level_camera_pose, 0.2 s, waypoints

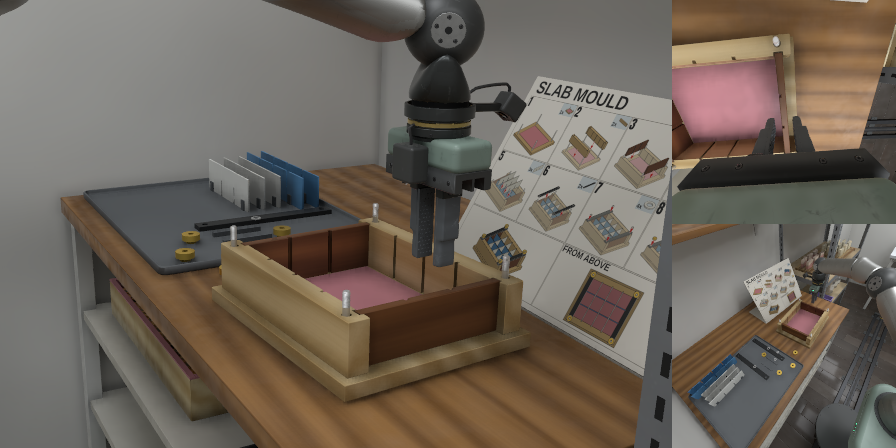R 104 270 817, 0 100 0, 54 0 -84, 24. Base. Camera 400, 0 29 96, 100 -2 0
R526567454500600500554500416024 B500500500

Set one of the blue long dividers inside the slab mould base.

R526564454500600500554500416024
